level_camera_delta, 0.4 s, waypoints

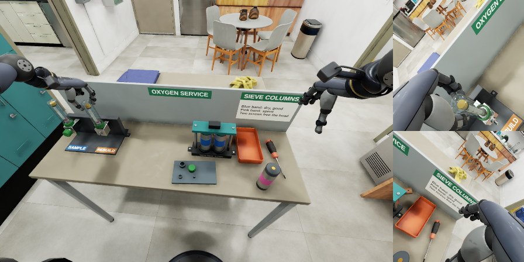R 325 313 350, 0 100 0, 8 0 100, 96, tips 15 -12 123, 21 106 124, 4 106 125, -13 107 122, -28 104 102. L -439 413 519, 0 100 0, -44 0 -90, 29, tips 14 -24 124, 23 -68 125, 7 -68 125, -10 -43 56, -22 -42 51. Base. Camera 1516, 0 74 67, 100 0 0

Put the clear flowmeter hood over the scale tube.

R500500501 L501504500499573500485t504479494i499513496m500510497r500501500l500500500 B500500500
